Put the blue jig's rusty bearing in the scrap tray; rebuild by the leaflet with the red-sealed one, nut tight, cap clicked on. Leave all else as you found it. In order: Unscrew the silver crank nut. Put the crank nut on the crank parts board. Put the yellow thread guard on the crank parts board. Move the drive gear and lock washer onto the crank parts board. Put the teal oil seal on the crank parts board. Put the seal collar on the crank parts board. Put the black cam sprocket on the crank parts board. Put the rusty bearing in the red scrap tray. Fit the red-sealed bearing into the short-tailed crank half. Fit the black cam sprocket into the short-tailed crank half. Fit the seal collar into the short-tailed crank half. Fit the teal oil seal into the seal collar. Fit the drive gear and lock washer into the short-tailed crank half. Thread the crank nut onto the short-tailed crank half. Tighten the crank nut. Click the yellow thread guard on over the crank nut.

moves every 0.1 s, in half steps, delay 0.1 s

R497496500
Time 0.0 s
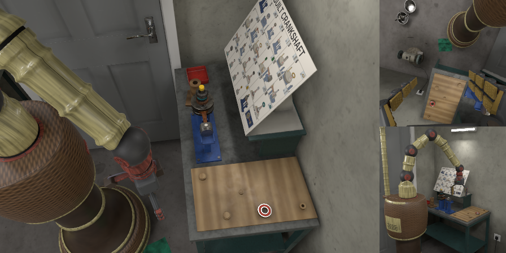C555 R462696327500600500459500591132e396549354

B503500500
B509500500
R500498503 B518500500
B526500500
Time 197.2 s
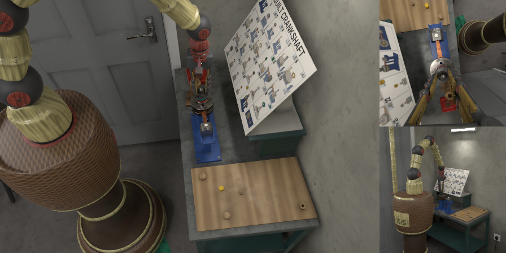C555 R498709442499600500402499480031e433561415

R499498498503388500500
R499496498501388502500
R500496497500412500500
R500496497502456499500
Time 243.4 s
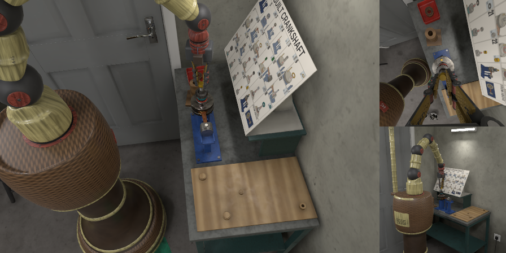C555 R498701443500600500599500486018e429557413

hold
R499504496
R499512496
R499514496
R500510497
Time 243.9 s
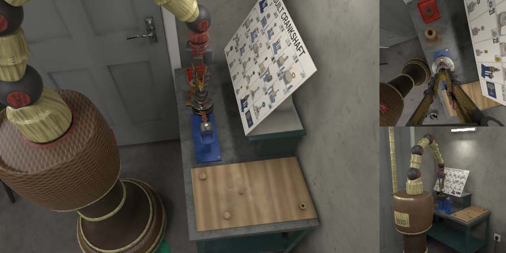C555 R498702442500600500599500486018e430558413

R497506497
hold
hold
hold
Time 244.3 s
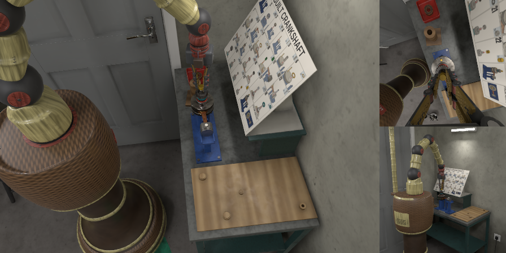C555 R498704442500600500599500486018e431559414

hold
hold
R499496496
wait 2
R499506496500500500490
R499516496
R499522496
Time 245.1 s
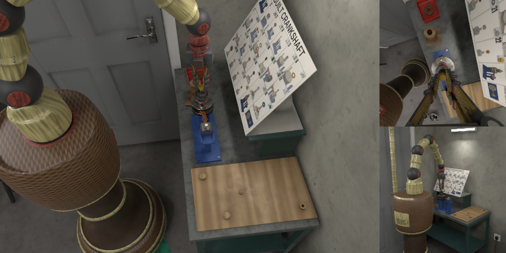C555 R498704442500600500599500486018e431559414

R496524495
R496524495
hold
R496522495
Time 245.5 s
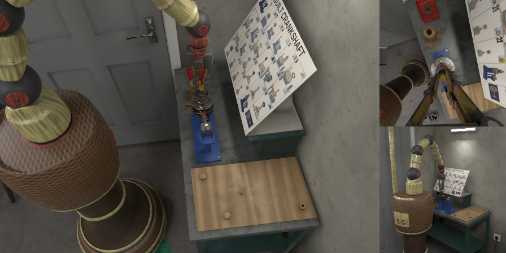C555 R498706442500600501599500486018e432560414

hold
hold
hold
R496512495
R496506495
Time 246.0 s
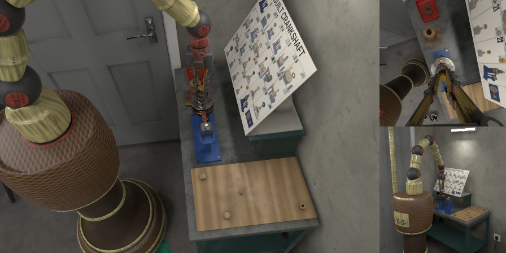C555 R498706443500600500599500486018e433560414

R496500495
R496496495
R496494495
R496492495
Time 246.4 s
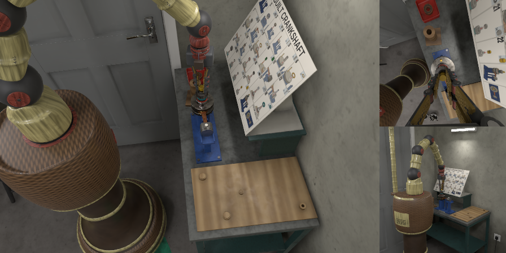C555 R498706442500600500599500486018e432560414

hold
Re509496505
hold
hold
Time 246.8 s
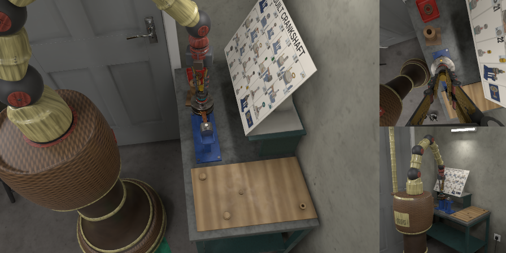C555 R498706442500600500599500486018e432559414

R499490496500500500540
R499490496500500500540
R499492496498500501540
R499492496498500501540
R499492496500500500540
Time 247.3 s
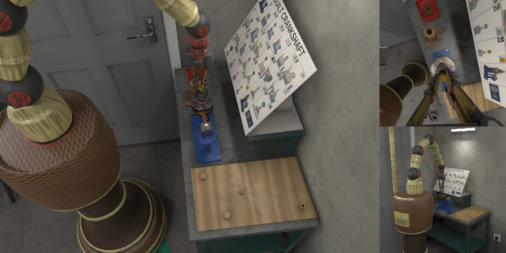C555 R498706442500600500599500486018e432559414

R499492496500500500540
R499496498500500500540
R500498500500500500540
hold
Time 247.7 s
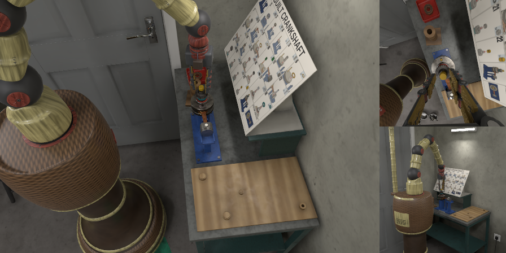C555 R497705442500600500599500486042e432559414

hold
hold
hold
R497494497
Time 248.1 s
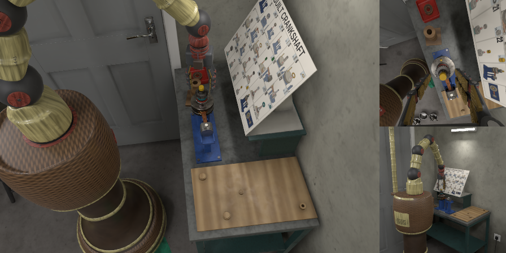C555 R498705442500600500599500486070e432559414

R500478497
R500460497
R499438498
R497428497
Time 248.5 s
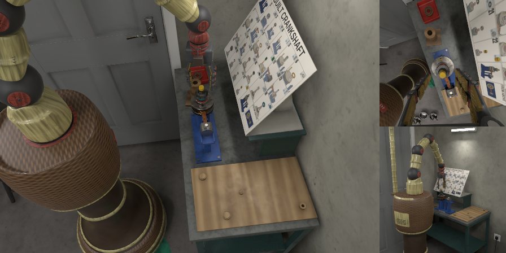C555 R498698442500600500599500486070e428555412

R497436497
R500454497
R500476497498500501500
hold
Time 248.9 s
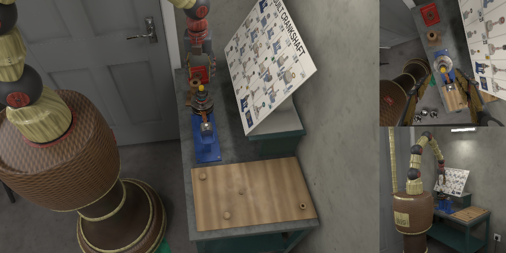C555 R498689442500600500599500486070e424551411

hold
hold
hold
hold
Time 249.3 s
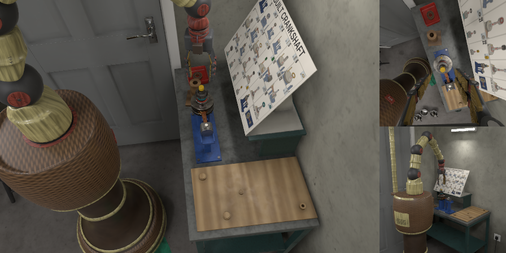C555 R498689442500600500599500486070e424551411

hold
hold
hold
hold
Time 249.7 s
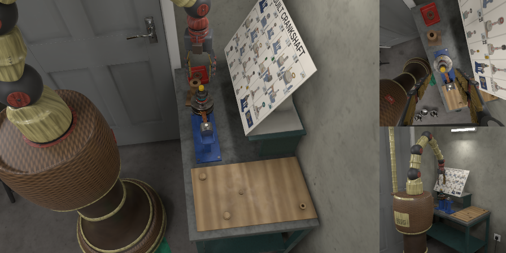C555 R498689442500600500599500486070e424551411

hold
hold
hold
hold
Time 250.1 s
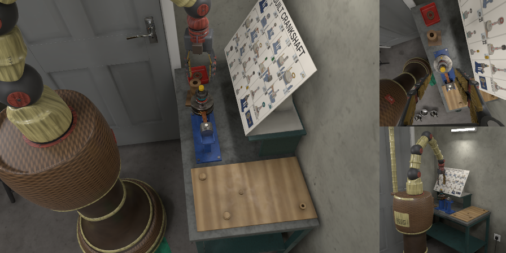C555 R498689442500600500599500486070e424551411

done
